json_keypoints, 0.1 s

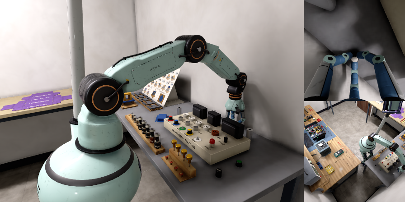R 655 49 24, 6 -1 -100, -35 94 -3, 15, tips 0 -14 146, 13 7 146, -15 9 146. Base. Camera -104 -574 493, 39 86 -33, 90 -43 -5
{"arm": {"points": [647.9, 51.0, 143.9, 661.4, 33.2, 24.7, 649.1, 65.7, 23.5], "thumb": [0.0, -13.8, 145.8], "index": [13.4, 7.3, 146.1], "middle": [-14.7, 8.9, 145.9]}, "base": [0.0, 0.0, 0.000]}

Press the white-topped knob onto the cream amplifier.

{"arm": {"points": [644.4, 49.8, 176.5, 655.4, 38.8, 57.1, 648.3, 57.8, 56.4], "thumb": [0.0, 0.8, 137.9], "index": [-5.6, -2.7, 134.2], "middle": [4.4, -2.7, 134.5]}, "base": [-0.1, 0.1, 0.000]}
